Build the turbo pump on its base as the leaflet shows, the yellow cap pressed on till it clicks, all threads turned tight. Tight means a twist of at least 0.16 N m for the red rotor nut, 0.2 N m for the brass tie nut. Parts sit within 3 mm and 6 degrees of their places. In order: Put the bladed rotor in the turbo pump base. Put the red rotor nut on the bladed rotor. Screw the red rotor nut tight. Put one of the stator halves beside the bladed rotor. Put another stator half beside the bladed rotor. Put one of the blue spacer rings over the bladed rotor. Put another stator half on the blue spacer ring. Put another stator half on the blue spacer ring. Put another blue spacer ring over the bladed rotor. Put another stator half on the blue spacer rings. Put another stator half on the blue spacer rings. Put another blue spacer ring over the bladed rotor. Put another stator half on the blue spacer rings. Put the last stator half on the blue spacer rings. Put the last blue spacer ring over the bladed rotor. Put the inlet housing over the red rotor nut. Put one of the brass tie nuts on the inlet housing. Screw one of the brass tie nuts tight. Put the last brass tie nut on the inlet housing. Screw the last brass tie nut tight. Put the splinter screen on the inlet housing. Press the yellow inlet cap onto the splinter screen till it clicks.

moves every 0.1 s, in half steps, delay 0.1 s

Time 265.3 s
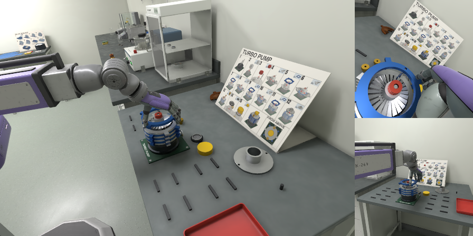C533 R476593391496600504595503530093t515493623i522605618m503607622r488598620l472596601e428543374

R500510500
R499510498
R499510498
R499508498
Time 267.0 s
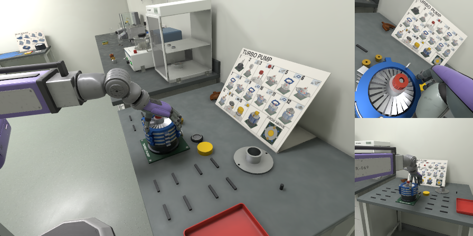C533 R477600391496600504595503530093t515493623i522605618m503607622r488598620l472596601e428548374

Rt500499500i500501500m500501500r500501500
Rm501501500l500501500
Rt500501500i499500500m501501500r500502500l500501499
Rt500501500i499501500m501501499r500502500l500502499
Rt500497497i499508495m501505496r500504500l500506496
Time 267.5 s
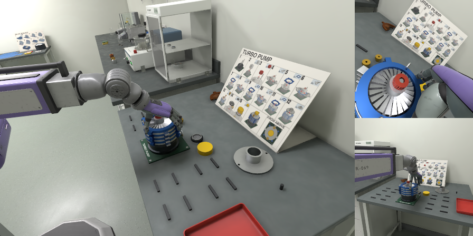C533 R477600391496600504595503530093t515489622i523608617m502609621r488599620l472597601e428549374

Rt498494496i499508495m502505496r500507499
Rt498493495i499503496r500511496l500505497
Rt500496498i500498500m501500500r500509496l500504497
R499494498i500496501m500498501l500504497
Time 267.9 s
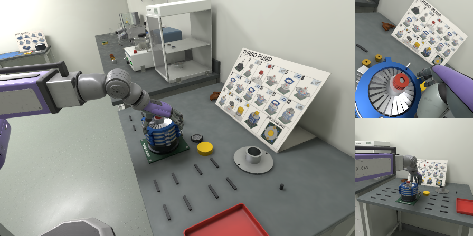C533 R477600391496600504595503530093t513483618i521614614m504614617r488609617l472604597e428549374

R499476498l500504497
R497452500t501500501i500498501
R497432500
R499424498
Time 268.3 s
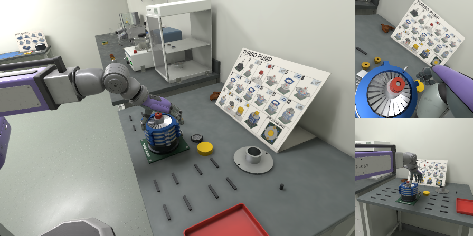C533 R477596391496600504595503530093t515483618i521611615m504612618r487612615l472608594e428545374

R500432500t500501500
R500444500
R500468500
R499486498
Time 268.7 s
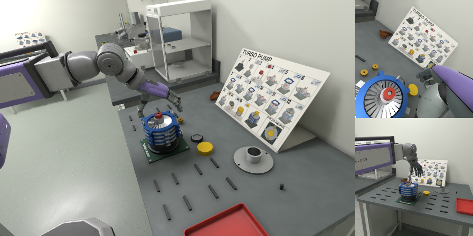C533 R476582391496600504595503530093t515483618i521610615m504612618r487612615l472608594e428535374

hold
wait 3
Rt500501501i501498501m500499501r500493502l500499501
Rt500504502i502496503m501497502r500465504l500483509
Rt500506503i502494504m502495504r501436488l503454508
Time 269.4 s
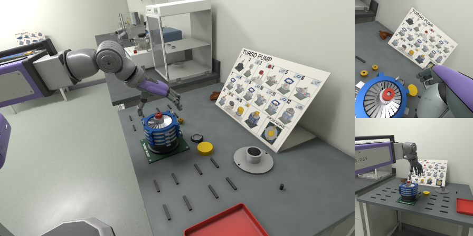C533 R476581391496600504595503530093t515483618i522610615m504612619r488611616l472608594e428534374

Rt500506503m502494504r503433467l508434488
Rm501496502r504457463l509445472
Rr503482473l507470470
Rl503491486
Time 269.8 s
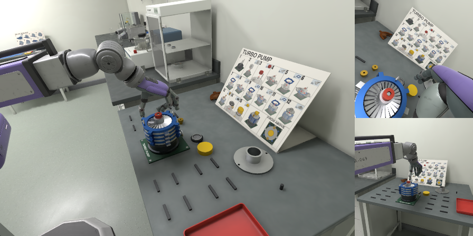C533 R476581391496600504595503530093t515490622i524604619m506606623r490537591l478542590e428534374

Rr500498494l502499497
Rr500499497l502499497 B504502500
B514508500
B526514500
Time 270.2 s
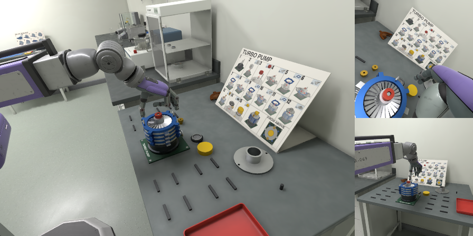C533 R477581391496600505595502530093t515490622i524604619m506605623r491532579l481533574e429534375

Rl501500498 B531517500
B526514501
B513507501
hold
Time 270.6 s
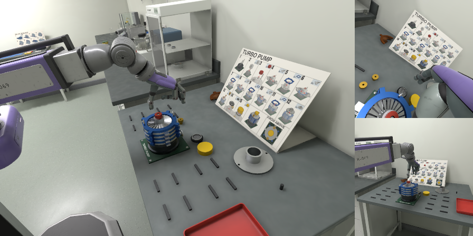C533 R482582402496600504595503530093t515490622i524604619m506605623r491531578l481532571e435534386

hold
hold
hold
hold
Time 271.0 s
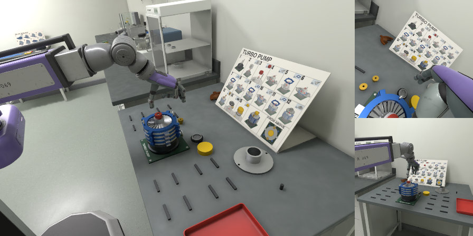C533 R483581404496600504595503530093t515490622i524604619m506605623r491531578l481532571e435534387

hold
R521502488500502500500t500501500i500498501m500498500
R546508475499504498500t500505500i500495502m500494500
R572522464499506498500t500508500i500492502m500491500
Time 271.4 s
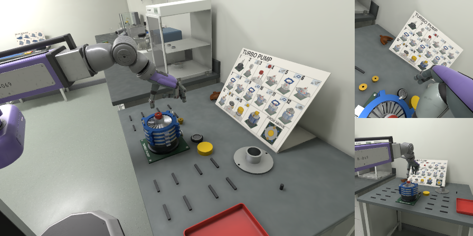C533 R484582403496600504595503530093t515491622i524603619m506605623r491531578l481532571e436534386

R588536458499506498500t500510499i500491502m500489500
R594544453499508498500t500511500i500491502m500489500
R598546451498508497500t500511500i500493502m500494500
R598546451498508497500t500504500i500493501m500495500
